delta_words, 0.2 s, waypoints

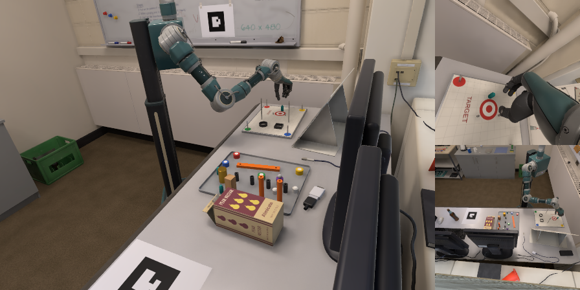R 300 572 1498, 1 100 2, 78 -2 62, 32, tips 15 23 124, 24 70 125, 6 70 125, -10 41 62, -21 39 58. Base. Camera 1420, -5 49 87, 99 10 0

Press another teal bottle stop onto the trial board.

R left 14 up 43 near 40 ccw 2 tipleft 1 close 1t500500500i500500500m500500500r500500503l501500501 B500500500
